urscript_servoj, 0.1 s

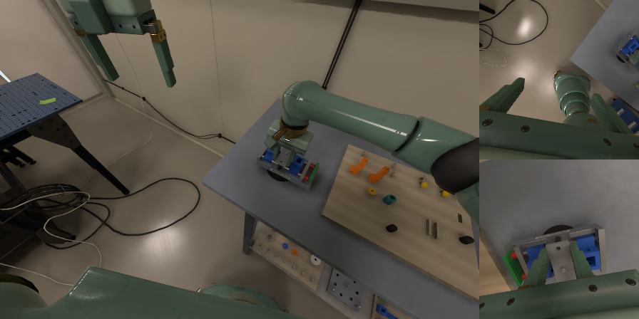R joints 87 17 -85 85 114 -110 -55, 520 -53 89, 0 0 -100, 38 92 0, 35. L joints 145 50 -112 104 162 -120 92, 444 259 358, 0 0 -100, 0 -100 0, 110. Torso joints 285. Base. Camera 162 14 513, 61 12 -78, 19 -98 0
servoj([1.5213, 0.3044, -1.4755, 1.4835, 1.9823, -1.9202, -0.9583]) # right
rq_move(173) # right
servoj([2.5295, 0.8679, -1.9464, 1.8128, 2.8215, -2.0998, 1.6003]) # left
rq_move(0) # left
set_torso([0.285])
set_base([0.000, 0.000, 0.0000])

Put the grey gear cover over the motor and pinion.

servoj([1.5034, 0.3024, -1.4775, 1.4779, 1.9601, -1.9073, -0.9686]) # right
rq_move(255) # right
set_base([0.000, 0.000, 0.0005])
